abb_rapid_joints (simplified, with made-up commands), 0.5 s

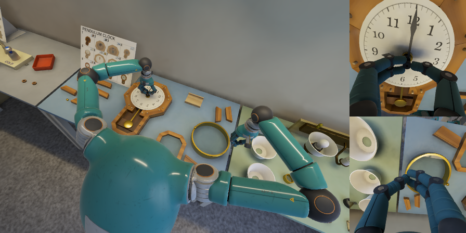R joints 85 113 -43 129 116 -92 -56, 348 -349 200, 0 1 -100, -18 98 1, 0, tips 0 -4 145, 12 6 146, -12 4 147. L joints 96 68 -66 94 -89 90 -39, 545 246 75, 0 0 -100, 5 -100 0, 8, tips 0 14 129, 12 -10 131, -12 -12 131. Torso joints 406. Base. Camera -109 -154 907, 55 16 -82, 38 -92 7
T_ROB_R: MoveAbsJ [84.6,112.5,-43.4,128.9,115.6,-91.6,-56.2], v10, fine, tool0;
T_ROB_R: g_MoveTo 0.0;
T_ROB_R: Set_thumb [0.0,-4.2,145.1];
T_ROB_R: Set_index [11.5,6.3,145.9];
T_ROB_R: Set_middle [-11.5,4.0,146.7];
T_ROB_L: MoveAbsJ [95.9,67.9,-66.0,94.3,-89.4,89.8,-39.1], v10, fine, tool0;
T_ROB_L: g_MoveTo 8.1;
T_ROB_L: Set_thumb [0.0,13.9,129.3];
T_ROB_L: Set_index [11.5,-10.3,130.7];
T_ROB_L: Set_middle [-11.5,-12.3,130.6];
Set_torso [406.0];
Set_base [0.0,0.0,0.0];

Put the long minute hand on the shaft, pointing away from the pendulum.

T_ROB_R: Set_thumb [0.0,-2.0,144.7];
T_ROB_R: Set_index [11.5,6.1,145.4];
T_ROB_R: Set_middle [-11.5,2.3,145.9];
T_ROB_L: MoveAbsJ [95.5,67.7,-66.1,94.2,-89.8,89.3,-39.1], v20, fine, tool0;
T_ROB_L: g_MoveTo 5.2;
T_ROB_L: Set_thumb [0.0,13.1,128.8];
T_ROB_L: Set_index [11.5,-10.0,130.8];
T_ROB_L: Set_middle [-11.5,-9.7,129.4];
Set_base [0.0,0.1,0.0];
